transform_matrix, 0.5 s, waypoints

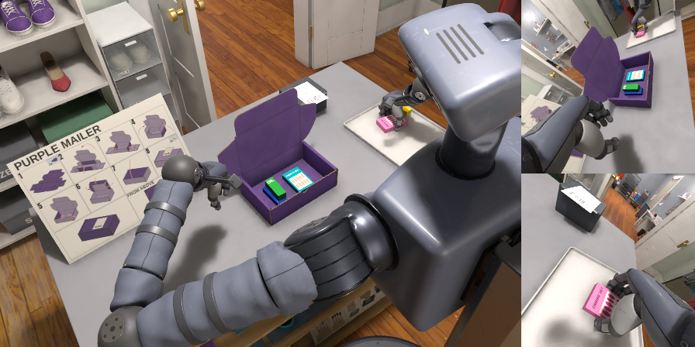R 571 -397 19, 0 0 -100, 99 -11 0, 49, tips 16 14 124, 21 78 125, 4 79 125, -13 78 122, -28 90 109. L 464 243 174, 0 0 -100, -71 70 0, 29, tips 15 -25 125, 21 -69 125, 4 -68 125, -12 -69 122, -28 -71 110. Base. Camera -218 448 988, 62 -29 -73, -50 -86 -8
right matrix: 0.115 0.993 -0.003 0.571 0.993 -0.115 -0.002 -0.397 -0.002 -0.003 -1.000 0.019; gripper: 0.049; thumb: 0.016 0.014 0.124; index: 0.021 0.078 0.125; middle: 0.004 0.079 0.125; ring: -0.013 0.078 0.122; little: -0.028 0.090 0.109
left matrix: -0.704 -0.710 -0.001 0.464 -0.710 0.704 0.001 0.243 0.000 0.002 -1.000 0.174; gripper: 0.029; thumb: 0.015 -0.025 0.125; index: 0.021 -0.069 0.125; middle: 0.004 -0.068 0.125; ring: -0.012 -0.069 0.122; little: -0.028 -0.071 0.110
base: 0.000 0.000 0.000

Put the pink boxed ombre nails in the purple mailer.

right matrix: -0.028 1.000 -0.002 0.570 1.000 0.028 -0.001 -0.387 -0.001 -0.002 -1.000 0.074; gripper: 0.034; thumb: 0.015 0.032 0.122; index: 0.021 0.068 0.124; middle: 0.004 0.073 0.124; ring: -0.012 0.075 0.121
